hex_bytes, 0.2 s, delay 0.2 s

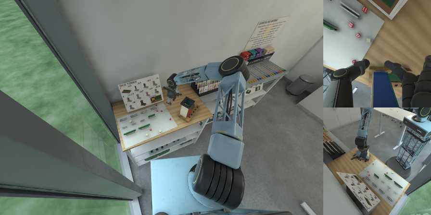R 102 942 791, 3 100 4, 59 -5 81, 41, tips 0 -33 176, 30 125 157, 0 31 178, -30 122 159. Camera 1087, 0 80 60, 100 0 0

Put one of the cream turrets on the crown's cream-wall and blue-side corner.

8BD76B90E7FE7FC7EDBAF800800800800800800800800800800800800
